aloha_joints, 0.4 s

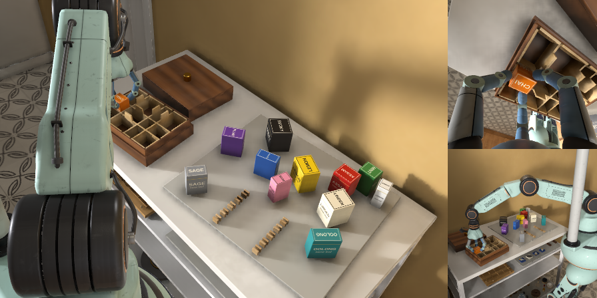R joints -56 68 53 -4 58 140, 374 557 78, 0 -1 -100, 13 -99 1, 42, tips 0 -28 145, 25 14 147, -25 15 146. Torso joints 322. Base. Camera -77 -302 824, 51 49 -71, 73 -68 5
[-0.969, 1.180, 0.921, -0.070, 1.011, 2.451, 0.29, 0.000, -0.028, 0.145, 0.025, 0.014, 0.147, -0.025, 0.015, 0.146, 0.322, 0.000, 0.000, 0.000]

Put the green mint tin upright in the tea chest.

[-0.969, 1.166, 0.930, -0.069, 1.015, 2.445, 0.34, 0.000, -0.034, 0.147, 0.030, 0.017, 0.147, -0.030, 0.017, 0.146, 0.322, 0.000, 0.000, 0.000]
